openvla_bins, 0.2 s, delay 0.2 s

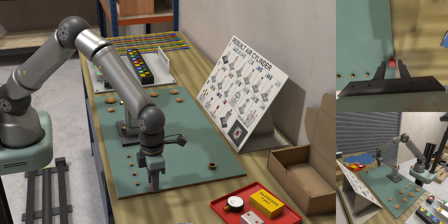R -45 216 1191, 1 87 49, 28 47 -84, 34. Base. Camera 1667, -1 -87 -49

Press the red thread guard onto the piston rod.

128 128 128 128 128 128 79 128 128 128
